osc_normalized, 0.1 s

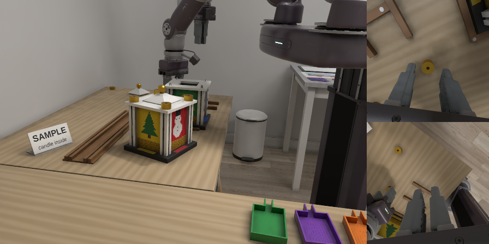R 303 -344 220, 0 0 -100, -86 -50 0, 13. L 405 -213 42, 0 0 -100, 78 62 0, 38. Base. Camera 452 899 314, -7 -95 -32, -100 7 3

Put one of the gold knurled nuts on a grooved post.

[0.000, 0.000, 0.000, 0.000, 0.000, 0.000, 0.73, -0.001, -0.001, -0.049, 0.000, 0.000, 0.000, 0.19, 0.000, 0.000, 0.000]
